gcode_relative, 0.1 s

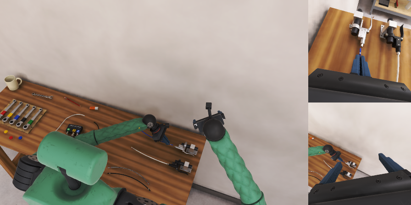R 614 -354 1418, 74 23 -63, 52 -79 33, 110. L 728 -134 910, 0 -60 -80, -100 -1 0, 3. Camera -238 -424 2480, 60 24 -76, 37 -93 0

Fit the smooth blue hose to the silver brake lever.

T2 G91 G1 X0.2 Y-0.3 Z-1.0 A0.0 B0.0 C0.0 S0.0
